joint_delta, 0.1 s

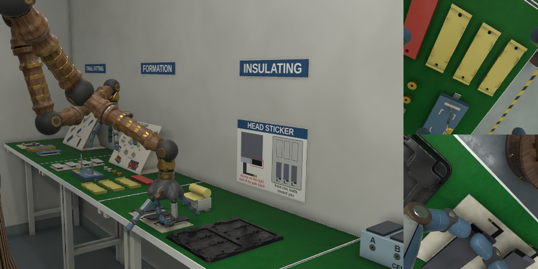R joints -57 50 117 82 -46 -68 -151, 565 -195 21, -2 7 -100, -26 96 8, 7, tips 0 -13 163, 146 0 157, 0 14 163, -143 0 160. L joints -38 10 75 112 -10 -115 49, 479 471 221, 0 0 -100, 0 -100 0, 195, tips 0 110 179, 110 0 179, 0 -110 179, -110 0 179. Torso joints 632. Camera 168 -1693 591, 34 93 -15, 94 -34 0

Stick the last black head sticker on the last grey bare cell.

R500499500497501501501501t500500500i499500500m500500500r496500496
